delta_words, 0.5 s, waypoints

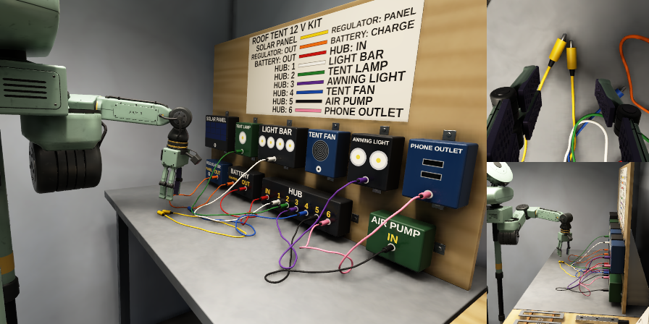R -223 268 946, -12 99 3, 29 0 96, 54. Base. Camera 350, 1 16 99, 100 -5 0

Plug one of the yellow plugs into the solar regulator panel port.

R right 19 down 57 away 2 ccw 4 close 30 B500500500
